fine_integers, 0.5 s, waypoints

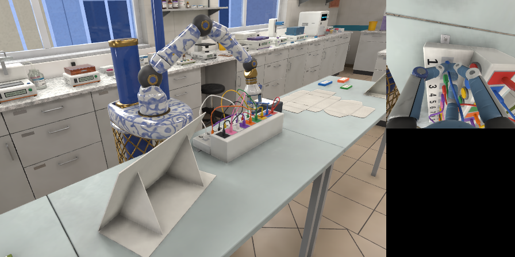R 303 479 85, 18 -3 -98, 91 -36 18, 2, tips 0 -13 146, 6 -3 145, 1 8 145. Base. Camera 1071 -592 593, -70 58 -42, 65 76 -4
30257,47902,8498,24878,16927,2094,172,0,-1265,14609,576,-269,14546,84,753,14534,0,0,0

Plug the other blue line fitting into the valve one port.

30252,47933,8686,24875,16922,2094,201,0,-1199,14713,753,432,14720,-736,445,14722,4,5,1
